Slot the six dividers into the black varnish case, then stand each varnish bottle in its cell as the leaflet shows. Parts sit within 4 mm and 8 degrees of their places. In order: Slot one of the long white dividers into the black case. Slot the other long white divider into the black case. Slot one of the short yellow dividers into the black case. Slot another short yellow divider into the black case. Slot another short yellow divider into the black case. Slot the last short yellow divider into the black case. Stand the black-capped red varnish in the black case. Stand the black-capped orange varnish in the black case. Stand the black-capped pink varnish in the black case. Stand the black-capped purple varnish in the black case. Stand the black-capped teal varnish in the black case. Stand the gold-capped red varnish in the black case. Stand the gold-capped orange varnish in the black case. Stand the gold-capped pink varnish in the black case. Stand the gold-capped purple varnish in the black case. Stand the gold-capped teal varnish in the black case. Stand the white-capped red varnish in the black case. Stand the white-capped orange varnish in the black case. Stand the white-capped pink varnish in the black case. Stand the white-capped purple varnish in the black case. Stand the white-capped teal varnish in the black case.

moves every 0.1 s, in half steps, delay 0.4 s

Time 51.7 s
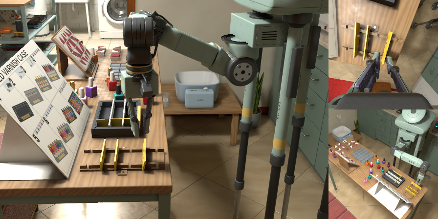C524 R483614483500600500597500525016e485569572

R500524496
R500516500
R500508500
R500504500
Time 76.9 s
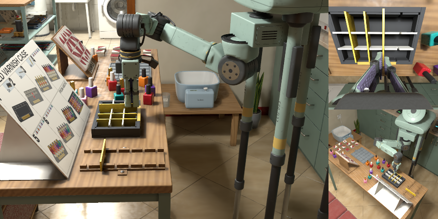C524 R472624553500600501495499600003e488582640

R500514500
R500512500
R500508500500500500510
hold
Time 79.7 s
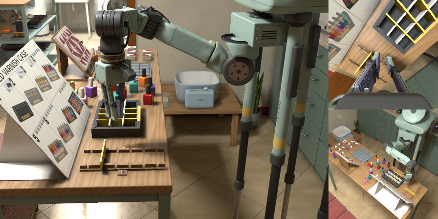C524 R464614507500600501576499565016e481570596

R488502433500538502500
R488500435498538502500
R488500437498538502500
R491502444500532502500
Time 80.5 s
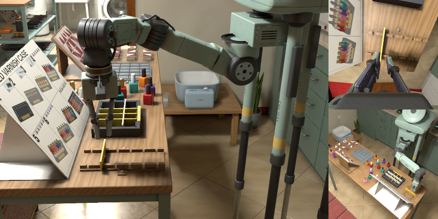C524 R459614480500600501599499515016e486571565

R498516498
R500508500
hold
hold
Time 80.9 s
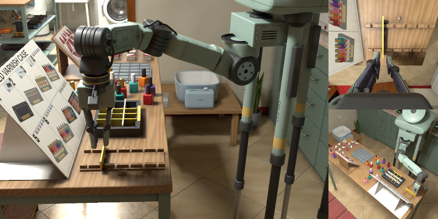C524 R458618475500600500600500505016e489574558

R500500500
hold
hold
R500512502
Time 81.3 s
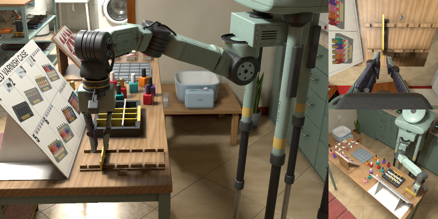C524 R458619474500600500600500505016e488575558

R500524502
R498536502
R500540502
R500534502
R500524500
R500514500
hold
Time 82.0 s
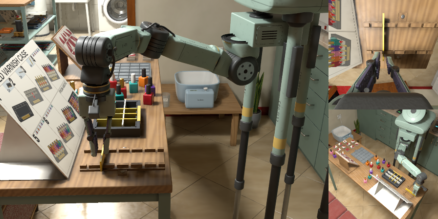C524 R458624475499600500600501505016e487576559

R500502500
R500500500500500498484
hold
R500500500500500500500
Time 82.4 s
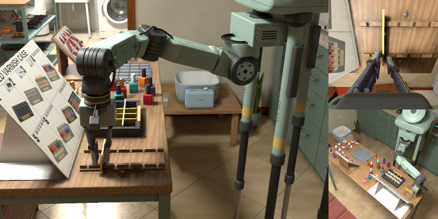C524 R458629475500600500600500505016e485578560

hold
hold
hold
hold
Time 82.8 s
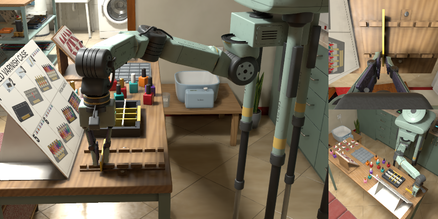C524 R458630475500600500600500505009e485579560

hold
R500498500
R500480500
R500458500
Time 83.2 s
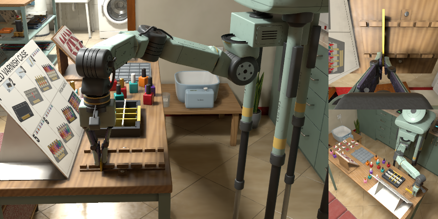C524 R458630475500600500600500505003e485579561

R502430504500498500500
R503414514500492500500
R504424532500484500500
R505444548500476500500
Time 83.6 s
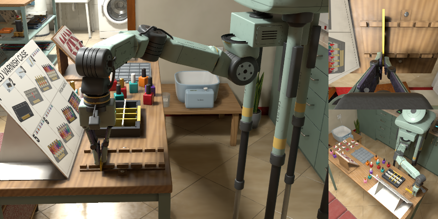C524 R458628475500600500600500505003e485578560

R508470562500470500500
R510488568502466498500
R510498572502464498500
R510500573502462498500
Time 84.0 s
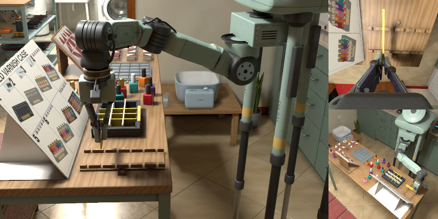C524 R458613478500600500599500511003e488571562

R513502575500462498500
R512500573500462498500
R510500572502464498500
R510500572502462498500
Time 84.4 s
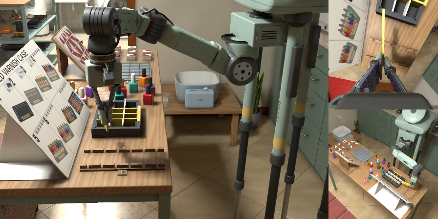C524 R460609492499600500594501534003e484568577

R510502572502462498500e502500572
R510502572500464500500e504502570
R510500572500464500500
R510500573502462498500
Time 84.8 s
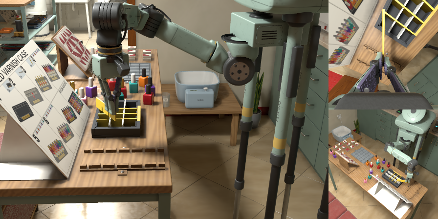C524 R463609507499600500581501559003e482567594

R510500572502462498500
R510500572502462498500
R510500573500464498500
R510502573500464498500
